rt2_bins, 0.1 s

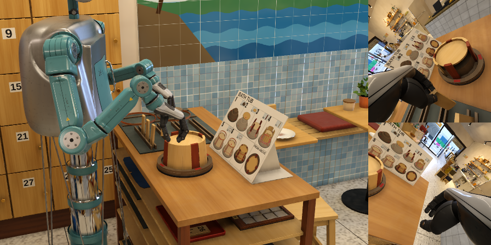R 404 -264 263, 0 0 -100, 99 14 0, 19, tips 15 30 125, 21 64 126, 4 64 125. L 328 259 184, -3 2 -100, -96 29 3, 6, tips 15 -38 124, 21 -58 125, 4 -59 125. Base. Camera 507 -1808 864, -4 94 -33, 100 4 -1

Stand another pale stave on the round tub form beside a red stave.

0 128 128 128 128 128 128 203 128 128 128 128 128 128 128 128 128 130 109 128 128 128 112 255 128 128 128 128 128 128 128 128 128 128 128 128
